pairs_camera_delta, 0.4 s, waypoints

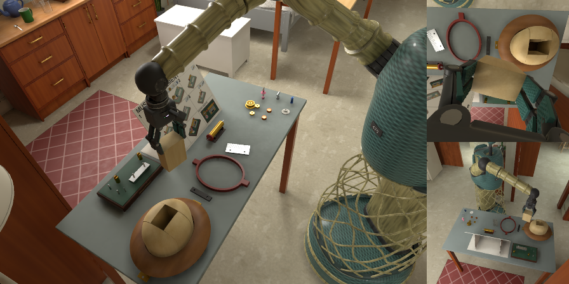R -141 -7 974, 8 68 73, -72 55 -43, 79. Camera 1838, -7 -69 -72

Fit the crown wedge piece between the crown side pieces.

position x=-27 y=+145 z=-57 rotation rx=-1.1 ry=-10.0 rz=-9.9 grip=-14
